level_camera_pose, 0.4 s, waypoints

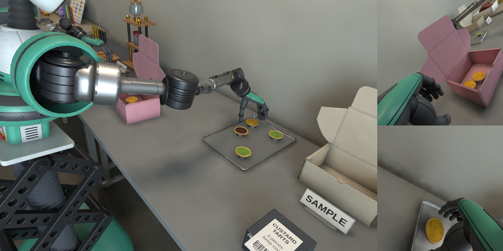R 301 549 948, 7 99 -11, 94 -3 33, 78, tips 15 0 125, 21 93 126, 4 93 125, -13 94 122, -27 95 107. L -391 424 1192, 29 95 -11, -96 29 -1, 40, tips 14 -19 124, 21 -74 125, 4 -74 125, -13 -75 121, -28 -76 109. Base. Camera 594, 3 54 84, 100 -5 0
R575637487507599489594497533078t500500500i500500500m500500500r500500500l500500500 L402606548529595489404529499040t500500500i500500500m500500500r500500500l500500500 B500500500

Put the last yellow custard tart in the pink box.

R576643488509599489594495534078 Li500500499m500500499
